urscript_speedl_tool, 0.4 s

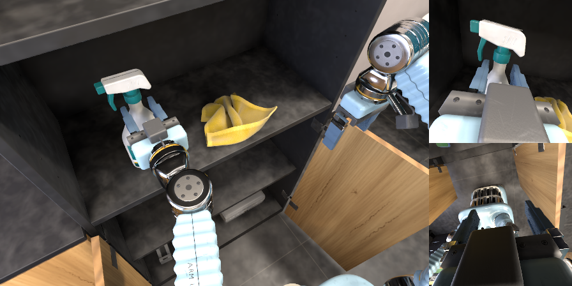R 297 480 387, 0 100 0, 86 0 51, 94. L -152 395 379, -51 1 86, 86 0 51, 45. Camera 1437, 0 80 60, 100 0 0

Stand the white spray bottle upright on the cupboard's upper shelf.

speedl(in_tool([0.001, 0.001, 0.000, 0.00, 0.00, 0.00]), a=5) # right
rq_move(0) # right
speedl(in_tool([-0.001, 0.000, 0.062, 0.00, 0.00, 0.00]), a=5) # left
rq_move(133) # left
